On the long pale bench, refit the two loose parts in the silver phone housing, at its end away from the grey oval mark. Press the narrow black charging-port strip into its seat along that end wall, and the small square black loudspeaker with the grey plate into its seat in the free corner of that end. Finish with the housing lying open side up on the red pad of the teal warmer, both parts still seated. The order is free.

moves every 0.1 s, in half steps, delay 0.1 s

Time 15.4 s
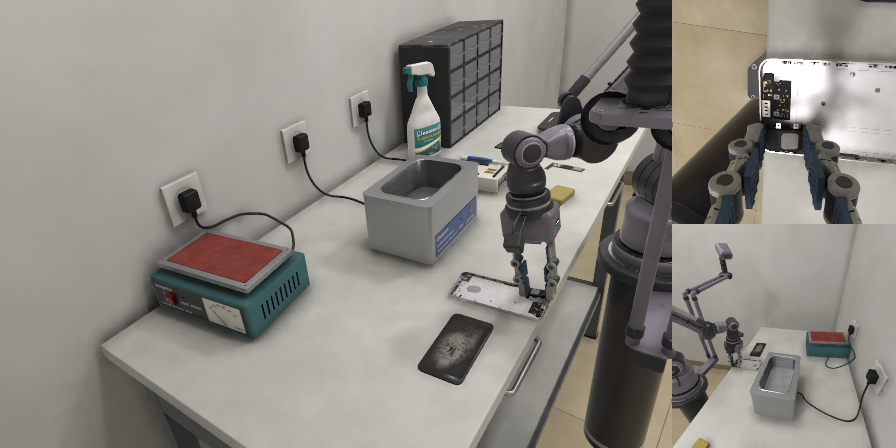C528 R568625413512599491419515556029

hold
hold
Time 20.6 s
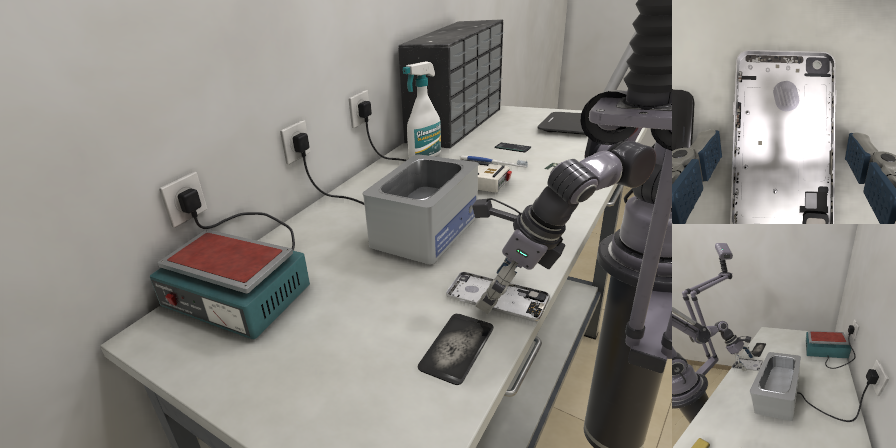C528 R552628416465590524557500582092

R500500500500500500460
R500500500500500500460
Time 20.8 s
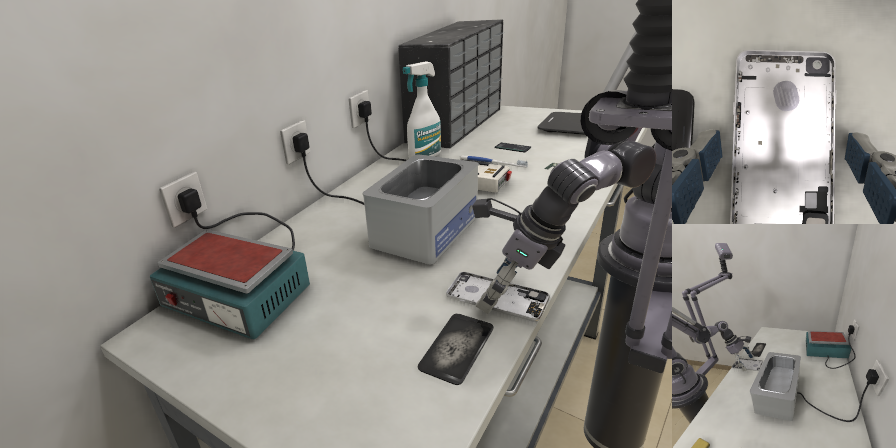C528 R552628416465591524557500582087

R500500500500500500490
R500490500500500500490
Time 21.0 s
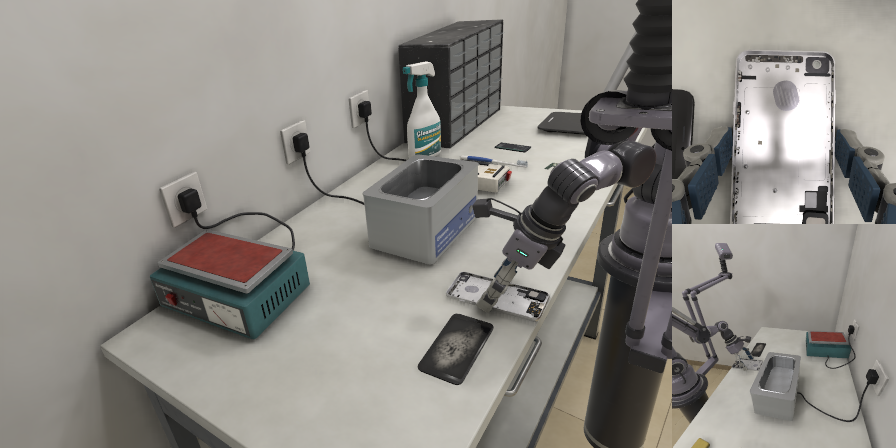C528 R552628416465591524557500582077

R498472501500500500490
R491458502
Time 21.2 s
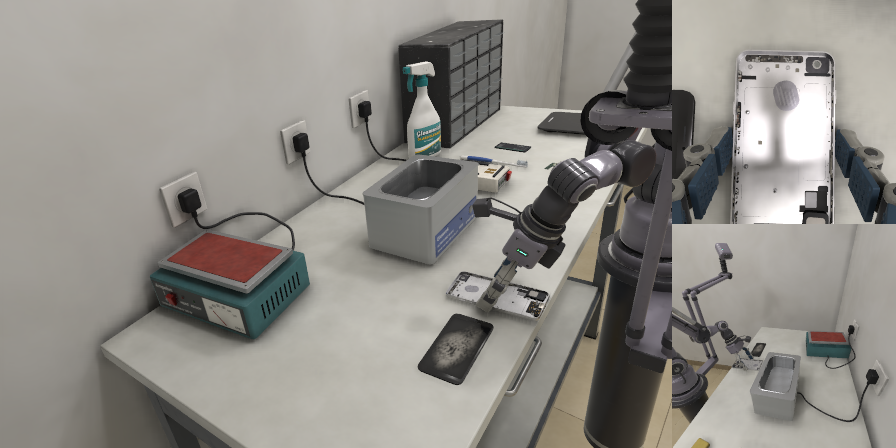C528 R552627416465590524557500582077

R481448503
R468444504500498500500
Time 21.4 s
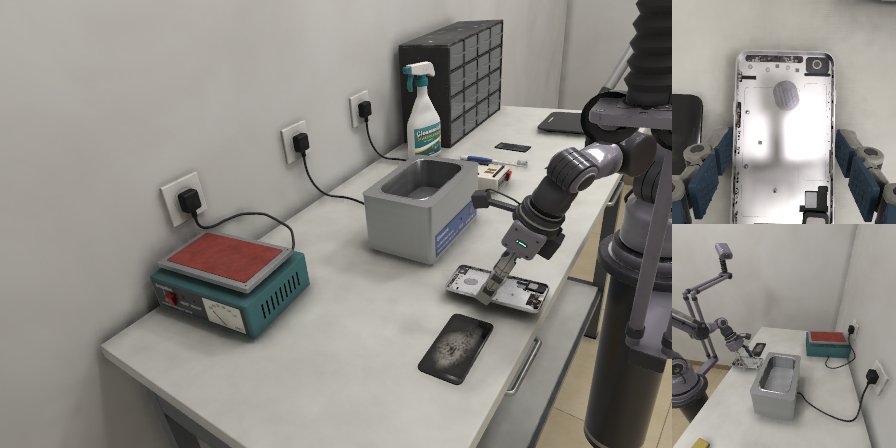C528 R551622417465591524557500582077

R457446508
R437442511
